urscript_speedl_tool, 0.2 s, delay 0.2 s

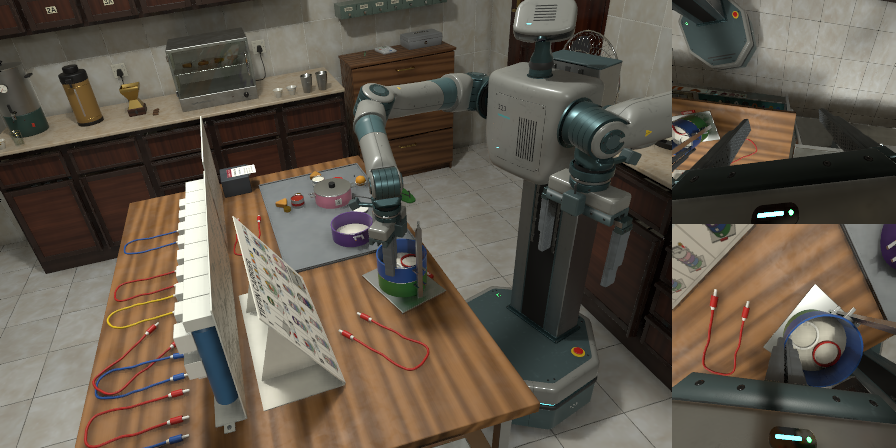R 56 813 1032, 0 100 0, 49 0 87, 2. L 389 609 755, 0 100 0, 50 0 -87, 128. Base. Camera 915, -6 53 84, 99 11 0

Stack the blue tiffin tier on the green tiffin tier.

speedl(in_tool([0.002, -0.001, 0.000, 0.00, 0.00, 0.00]), a=5) # right
rq_move(125) # right
speedl(in_tool([0.000, 0.000, 0.000, 0.00, 0.00, 0.00]), a=5) # left
rq_move(0) # left
set_base([0.000, 0.000, 0.00])
